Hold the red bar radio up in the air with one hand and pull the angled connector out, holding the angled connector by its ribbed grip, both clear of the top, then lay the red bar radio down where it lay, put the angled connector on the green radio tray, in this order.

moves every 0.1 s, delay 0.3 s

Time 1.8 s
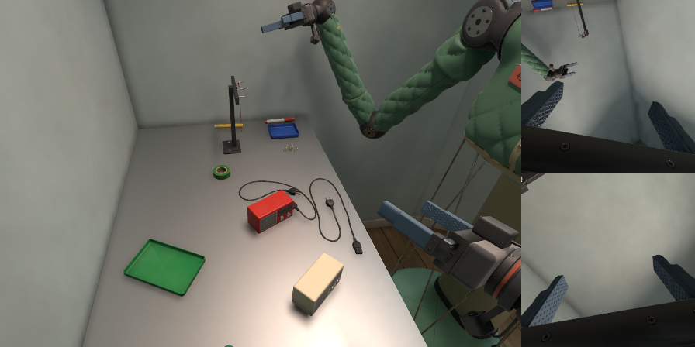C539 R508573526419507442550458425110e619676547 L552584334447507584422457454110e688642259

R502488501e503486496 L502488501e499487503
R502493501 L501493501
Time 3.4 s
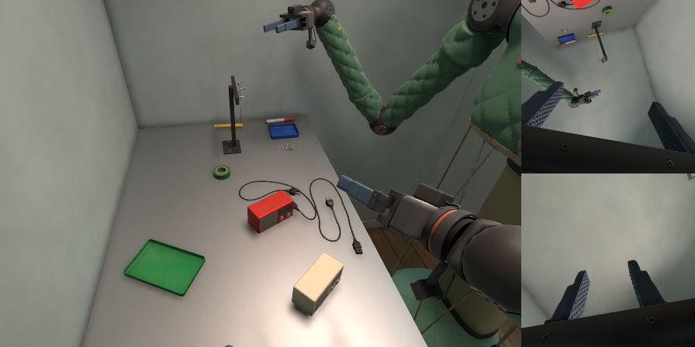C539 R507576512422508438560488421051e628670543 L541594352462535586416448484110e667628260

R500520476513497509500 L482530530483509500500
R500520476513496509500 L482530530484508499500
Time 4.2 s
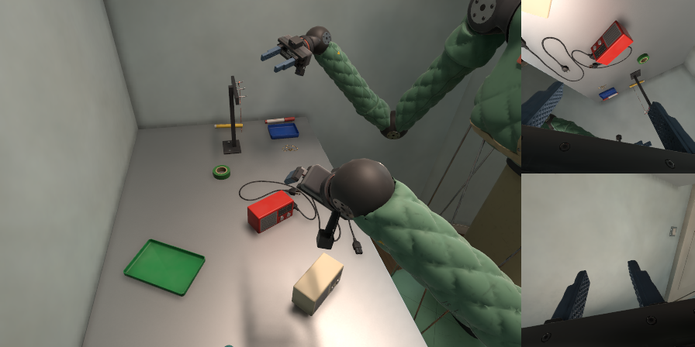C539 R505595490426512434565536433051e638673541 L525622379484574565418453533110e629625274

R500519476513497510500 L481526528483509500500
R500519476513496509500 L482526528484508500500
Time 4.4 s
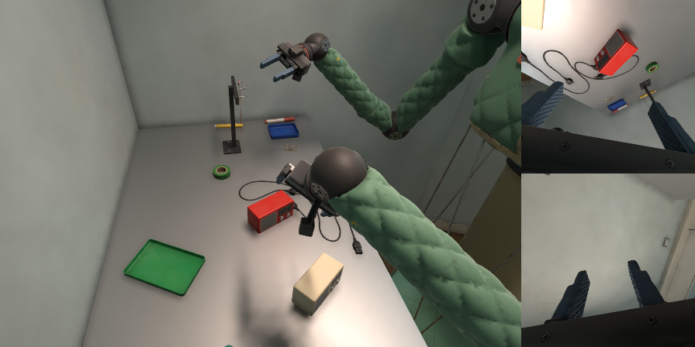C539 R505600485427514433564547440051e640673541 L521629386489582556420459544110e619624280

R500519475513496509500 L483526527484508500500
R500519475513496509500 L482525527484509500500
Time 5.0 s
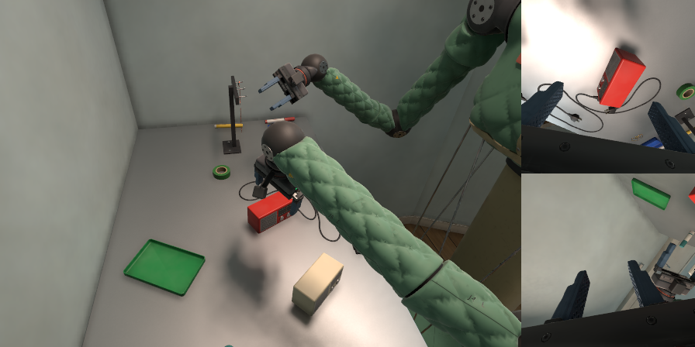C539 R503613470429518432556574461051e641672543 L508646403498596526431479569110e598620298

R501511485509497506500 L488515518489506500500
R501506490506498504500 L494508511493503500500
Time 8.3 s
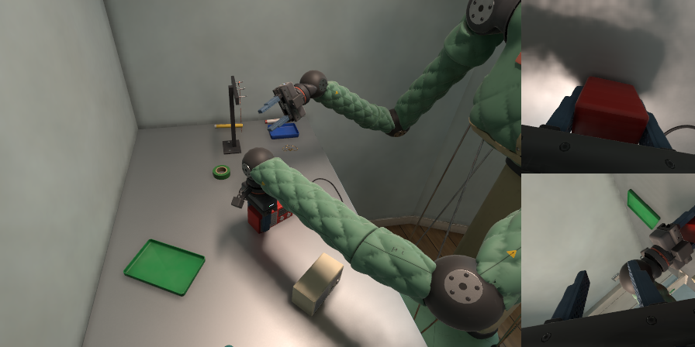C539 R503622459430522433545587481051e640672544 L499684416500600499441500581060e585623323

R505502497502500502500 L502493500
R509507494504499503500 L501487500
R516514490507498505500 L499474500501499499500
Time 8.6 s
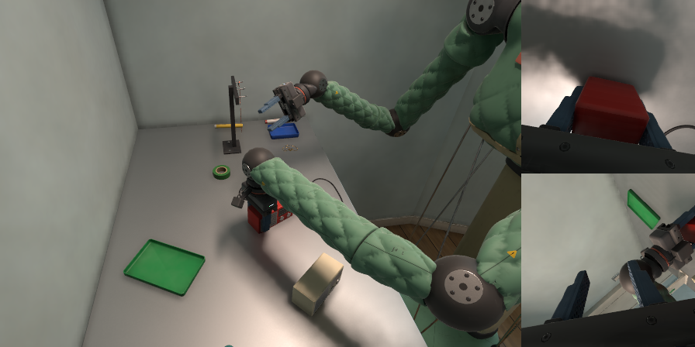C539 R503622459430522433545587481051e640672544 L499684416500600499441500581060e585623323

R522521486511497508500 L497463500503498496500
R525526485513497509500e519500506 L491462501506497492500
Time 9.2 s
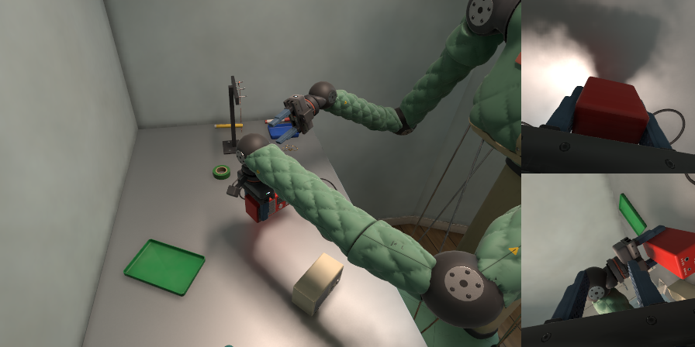C539 R513634452429525434534594500051e652672547 L496670417508600505438500579060e580618325

R512510493506498504500e504499501 L494488501504498495500
R507503496e498500501 L498493500
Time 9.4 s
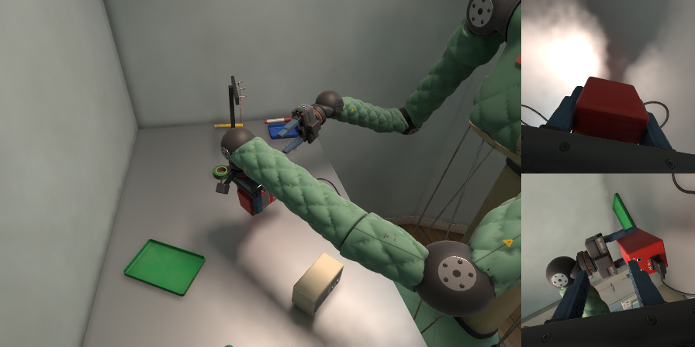C539 R517638450430526434529596508051e655671548 L492665418514598511436501577060e579617328

R503500498e495500501
Re494500500
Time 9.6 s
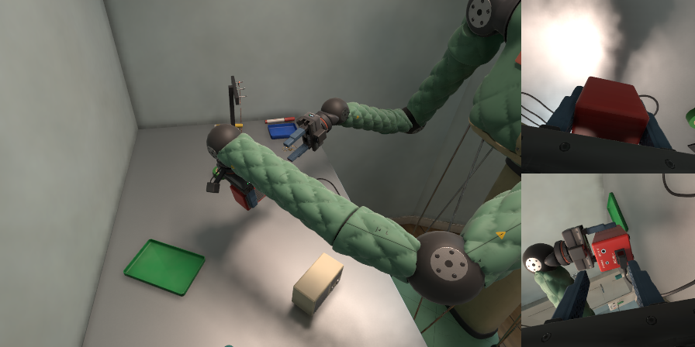C539 R521644447429528435523596516051e659671549 L489661418521596516433502574060e577615331

hold
hold
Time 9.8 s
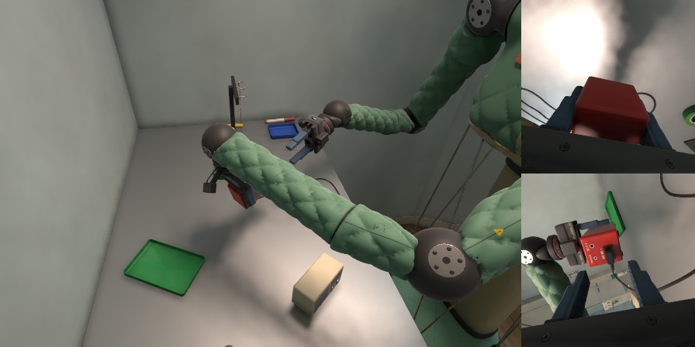C539 R522644446429528435522596518051e659671549 L488660418522596517433502574060e577614331

hold
L501497498
L502497497
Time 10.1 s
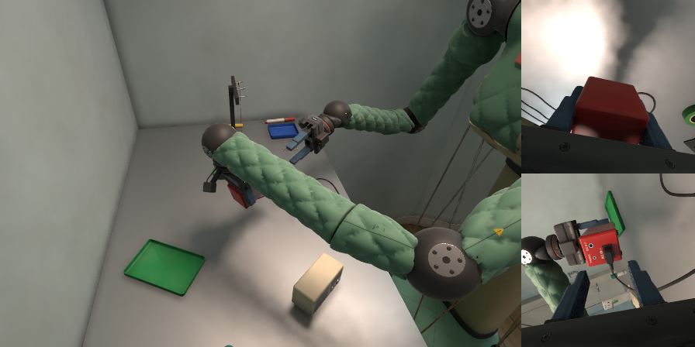C539 R522644446430528435522596518051e659671549 L488660418522596517433502574060e577614331

hold
hold
hold
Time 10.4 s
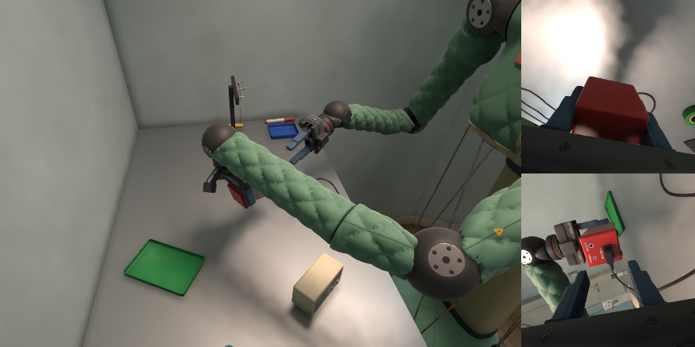C539 R522644446430528435522596518051e659671549 L488660418522596517433502574060e577614331

R498500497500500501489
R495502493
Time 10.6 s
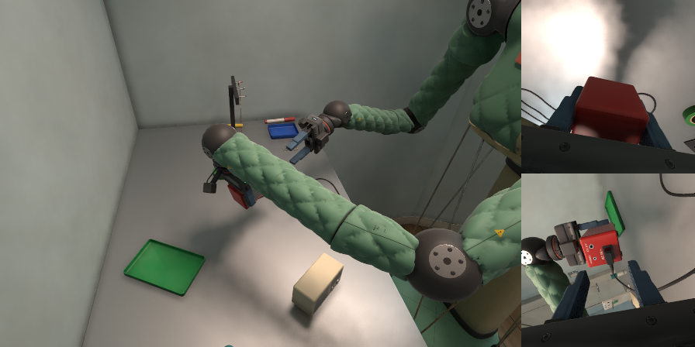C539 R522644446430528435522596518051e659671549 L489660418522596517433502574060e577614331

R489504487 L501497499
R484505481500500500493
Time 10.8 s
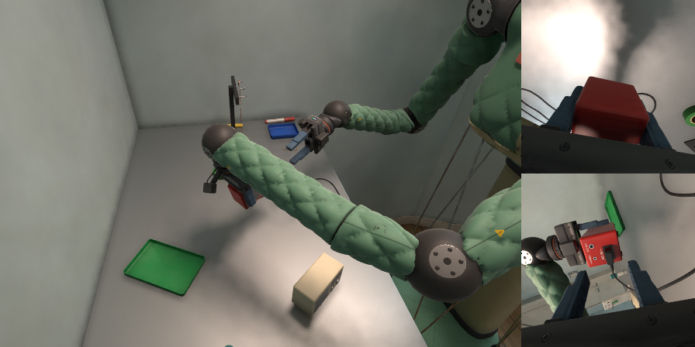C539 R522644446430528435522596518051e659671549 L489660418522596517433502574060e577614331

R482506479
R483505481
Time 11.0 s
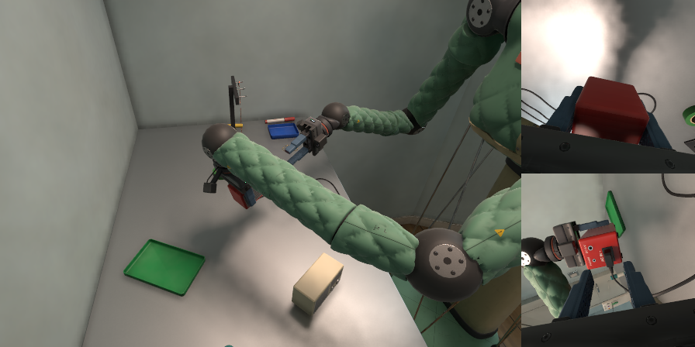C539 R519646444429528435521596517040e656672546 L489660418522596517433502574060e577614331

R487504486
R491502490
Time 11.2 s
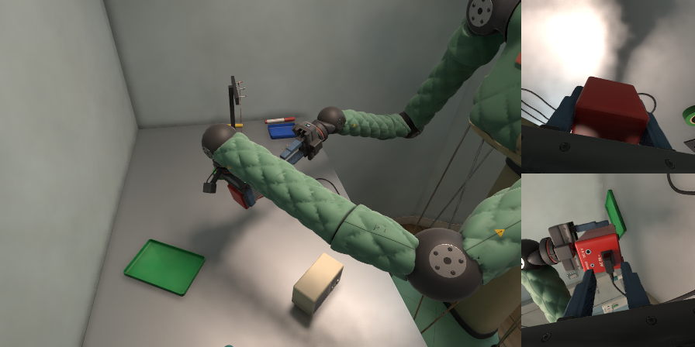C539 R514648439429528435521596517033e652674541 L488660418522596517433502574060e577614331

R495501493 L502496500
R498500496 L502497500501500499500
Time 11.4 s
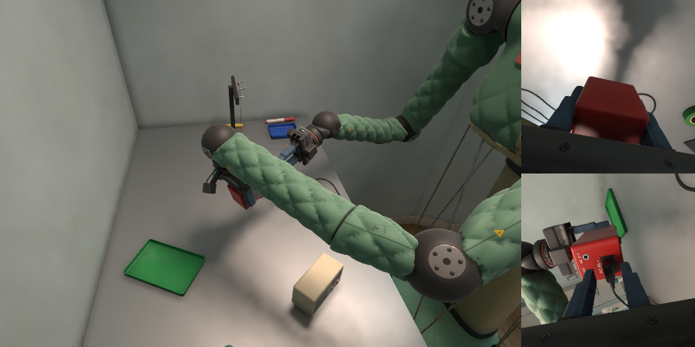C539 R511649436429528435521596517033e650675539 L488660418522596517433502574060e577614331

hold
L501497499
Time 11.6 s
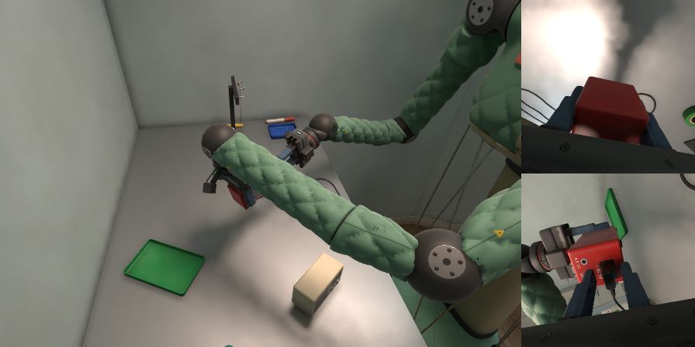C539 R509649434429528435521596517033e648676537 L488660418522596517433502574060e577614331

R501499499500501500468
hold
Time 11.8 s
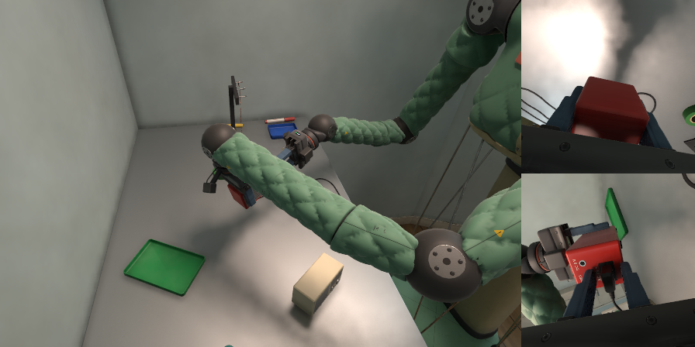C539 R509650434429528435521596517033e647676537 L489660418522596517433502574060e577614331

R501498499500500500500
hold
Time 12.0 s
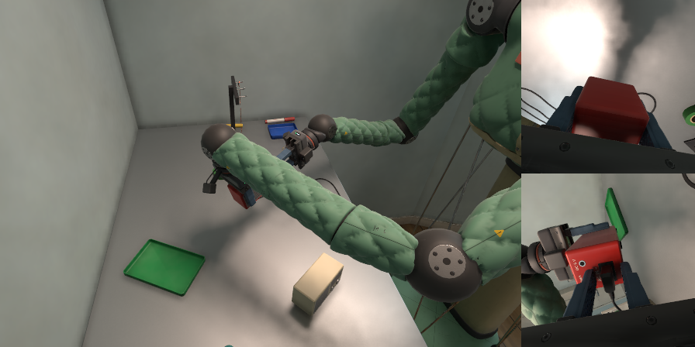C539 R509650434429528435522596517033e647676536 L488660418522596517433502574060e577614331

hold
hold
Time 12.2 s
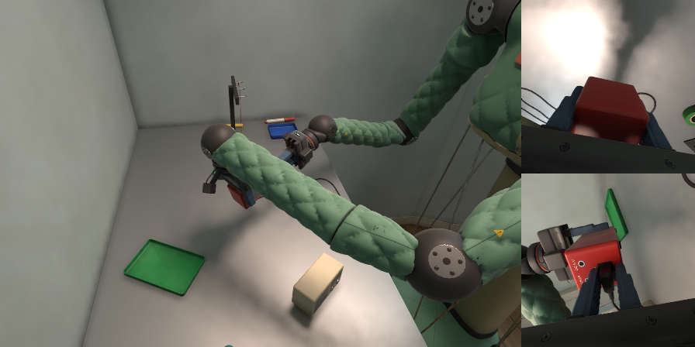C539 R509650434429528435522596517012e647676536 L488660418522596517433502574060e577614331

R502498499
R503498500
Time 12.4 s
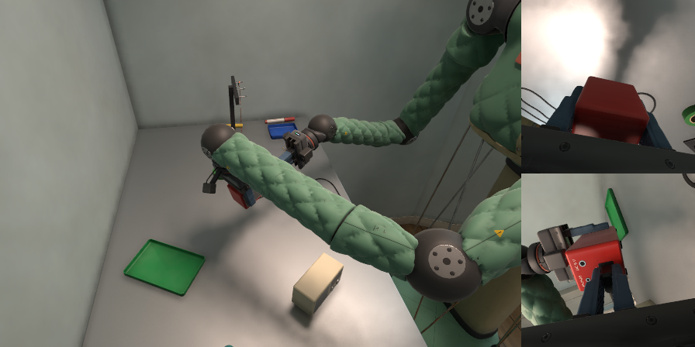C539 R509650434429528435522596517012e647676536 L488660418522596517433502574060e577614331

R505497502
R508496505
R511495508
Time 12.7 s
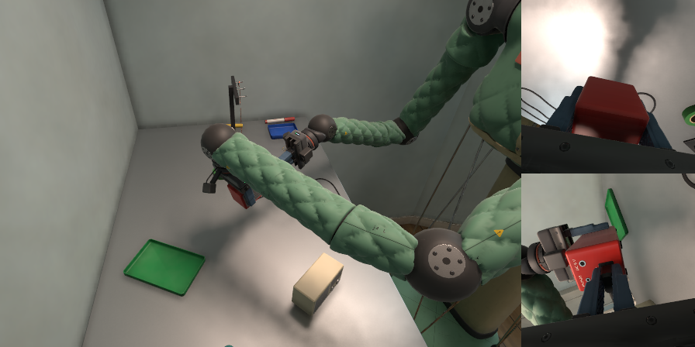C539 R509650434429528435522596517012e647676536 L488660418522596517433502574060e577614331

R516493512
R519492516
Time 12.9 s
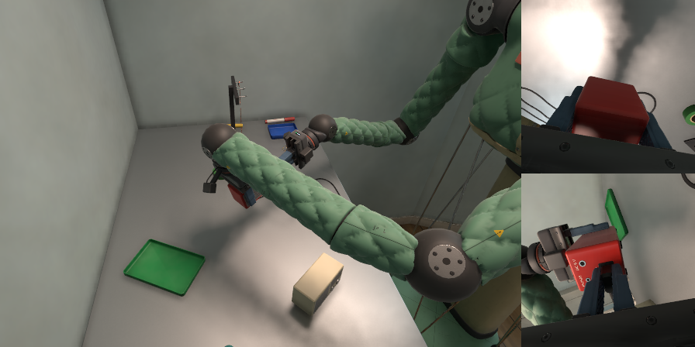C539 R509650434429528435522596517012e647676536 L489660418522596517433502574060e577615331

R515501523503498500500
R507511527507496500500
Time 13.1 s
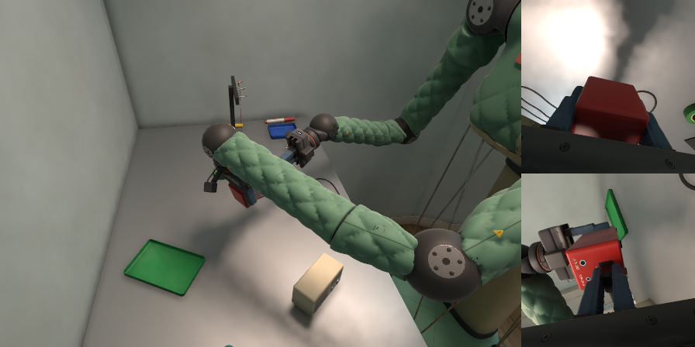C539 R510649435429528435522596517012e649676537 L489660419523596517433502574060e577615331

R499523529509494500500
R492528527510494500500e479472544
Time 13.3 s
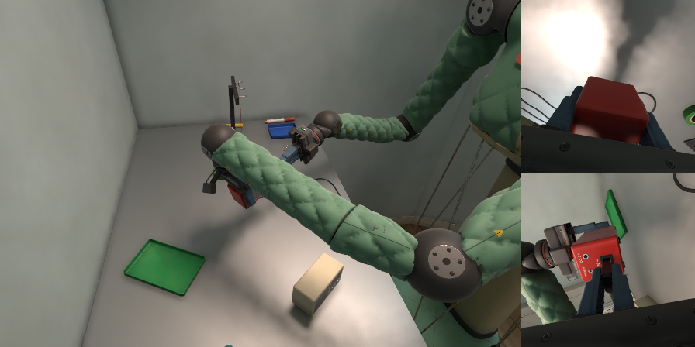C539 R514648439429528435522596517012e652674541 L488660418522596517433502574060e577614331

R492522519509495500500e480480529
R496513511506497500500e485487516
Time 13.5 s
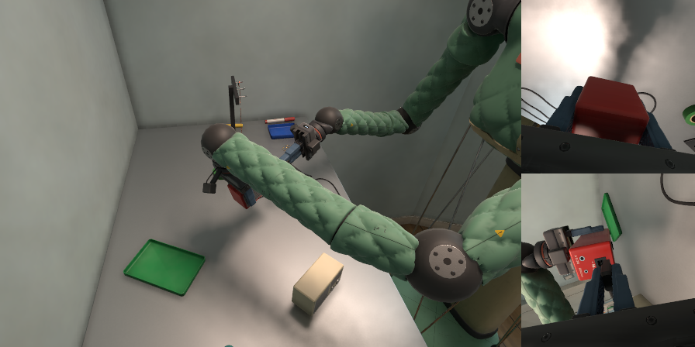C539 R516652447432532435521595525012e651666557 L489660418522596517433502574060e577614331

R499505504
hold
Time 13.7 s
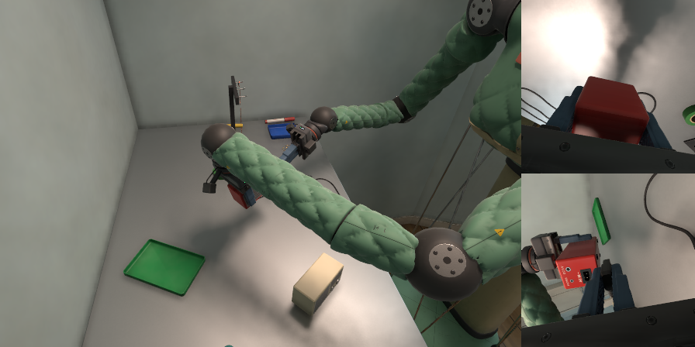C539 R513658452435537434520593532012e648662564 L488660418522596517433502574060e577615331

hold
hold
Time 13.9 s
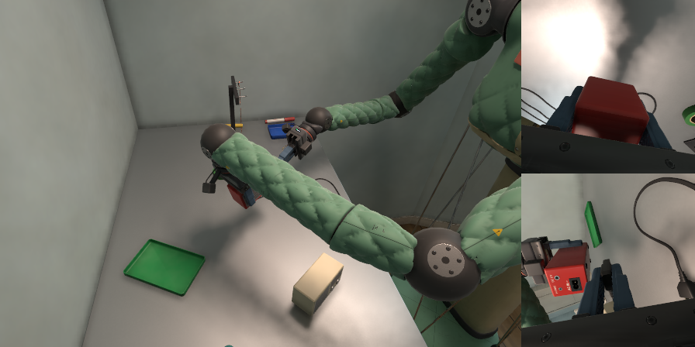C539 R512661454436539434519592535012e648660565 L488660418522596517433502574060e577615331

R501498500 L504501499499500502500
L507505499498501504500
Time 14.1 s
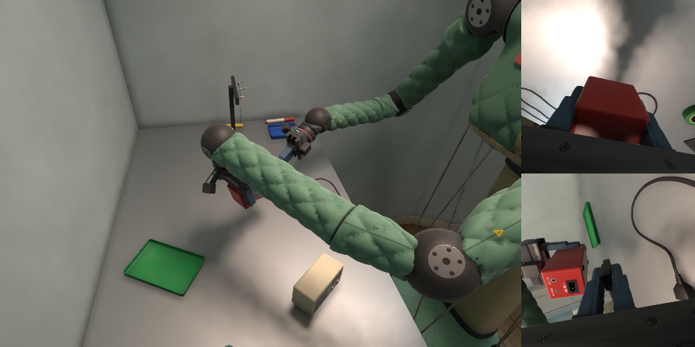C539 R512661454436539434519591536012e647660566 L488660418522596517433502574060e577615331

L512511497495504507500
L517517496493505510500e506504490
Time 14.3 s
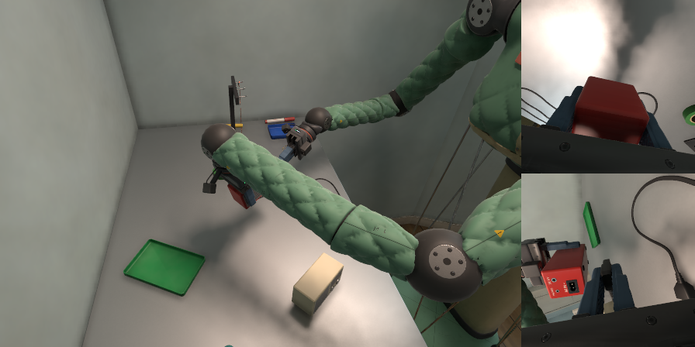C539 R512661454436539434519591536012e647660566 L489660418522596517433502574060e577615331

L520523497493505511500e508506488
L520527496492506511500
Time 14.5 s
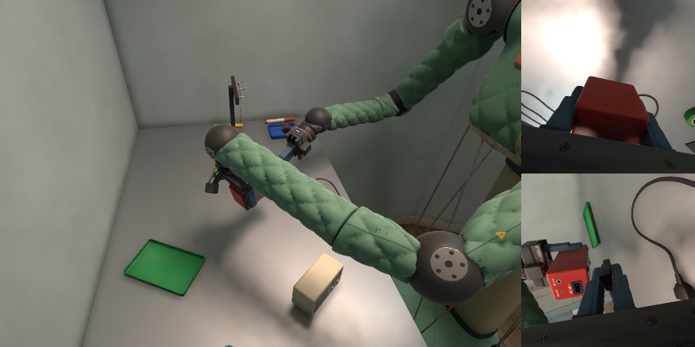C539 R512661455436539434519591536012e647660566 L490662418518597514434501575060e579616328

L514529497495504508500
L507530499498502504500
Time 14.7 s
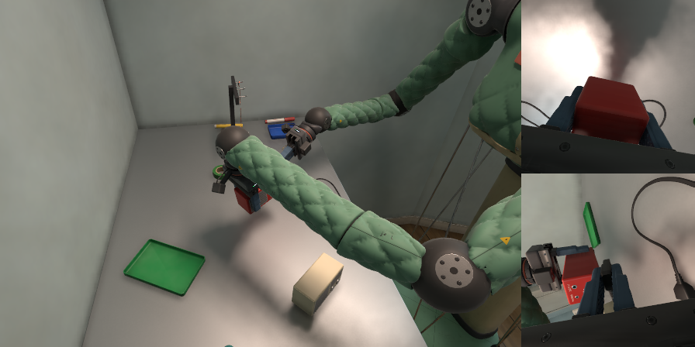C539 R512661455436539434519591536012e647660566 L493666417512599509436501577060e580617326

L503523500
L502513500
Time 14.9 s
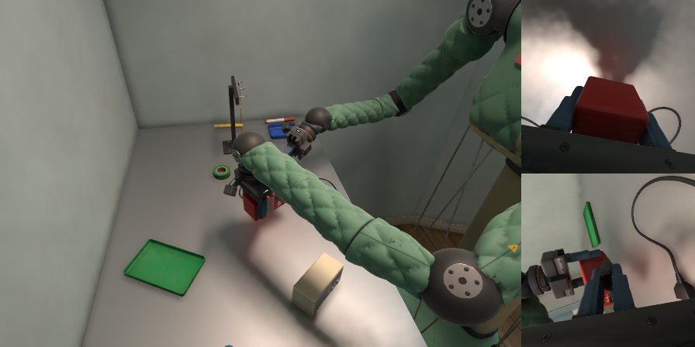C539 R512661454436539434519591536012e647660566 L498674416502600501441500580060e583620322

L501505499
L502503499500500500528
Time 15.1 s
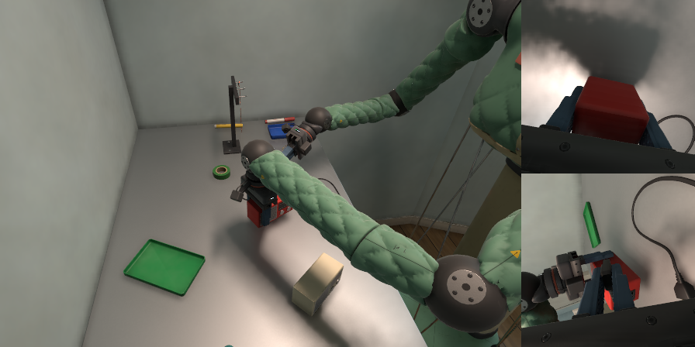C539 R512661454436539434519591536012e647660566 L499681416500600500441500581060e585623323

hold
L502499499
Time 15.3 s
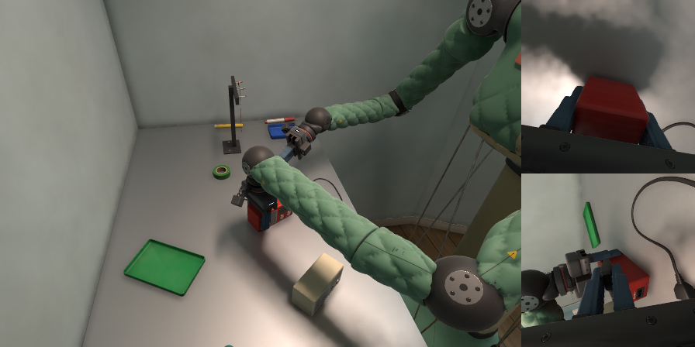C539 R512661455436539434519591536012e647660566 L499684416500600500441500581060e585623323

hold
hold
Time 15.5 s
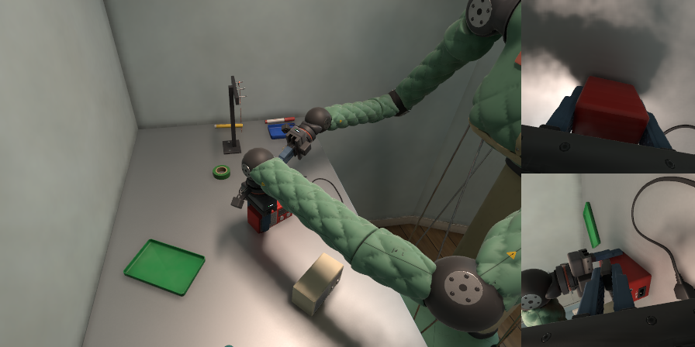C539 R512661455436539434519591536012e647660566 L499684416500600500441500581060e585623323

hold
hold
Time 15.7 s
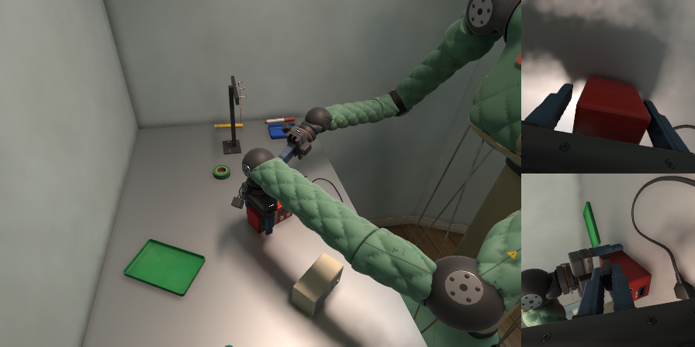C539 R512661454436539434519591536012e647660566 L499684416500600500441500581088e585623323

hold
L501491500
L501482500
L502469499e492487499
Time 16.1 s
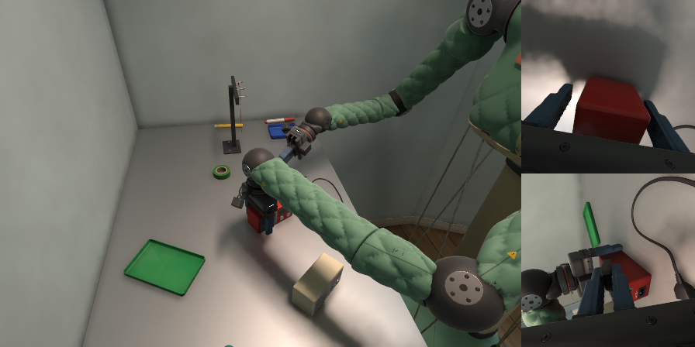C539 R512661455436539434519591536012e647660566 L499684416500600500441500581088e585623323

R501499498 L503459498500499500500e492484496
R496498495502499499500 L505453496503494501500e497488491
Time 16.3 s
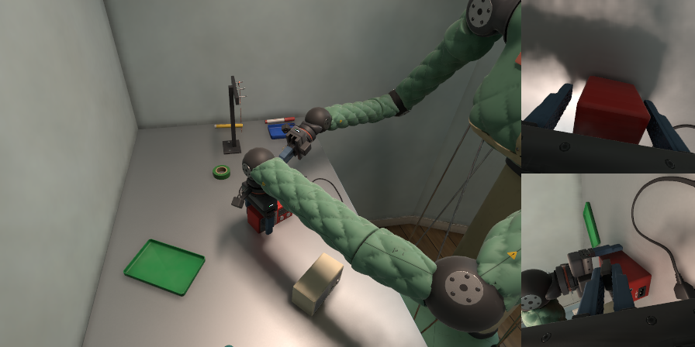C539 R512661455436539434519591536012e647660566 L499682416500600500441500581088e585622323

R489498489504498499500 L509456494506489501500e504495486
R478498481507498499500 L511463490508486502500
